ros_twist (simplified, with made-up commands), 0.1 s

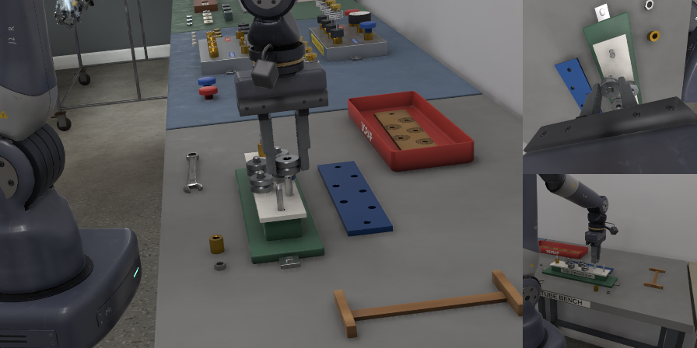R 438 2 93, 1 0 -100, -96 -27 -1, 31. Base. Camera 620 -1034 454, -19 92 -34, 98 17 -9

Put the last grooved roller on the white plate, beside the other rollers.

twist: {linear: {x: 0.003, y: 0.007, z: 0.002}, angular: {x: 0.00, y: 0.00, z: 0.00}}
gripper: {position: 0.000}
cmd_vel: {linear: {x: 0.000, y: 0.000}, angular: {z: 0.00}}
